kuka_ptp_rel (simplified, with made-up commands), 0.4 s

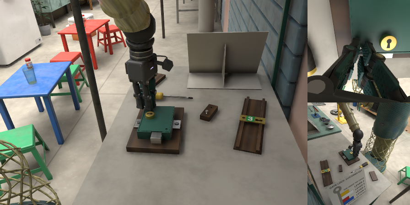R joints 116 22 50 111 -74 -56 -71, 650 -10 861, -1 0 -100, -55 -84 1, 8. Torso joints 611. Camera 638 -699 1276, 4 85 -52, 99 -10 -8

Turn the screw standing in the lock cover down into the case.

PTP_REL {A1 3.03, A2 -3.44, A3 -4.39, A4 -0.92, A5 3.99, A6 4.42, A7 44.25}
GRIP(0.1)
SET_torso({t1 1.8})
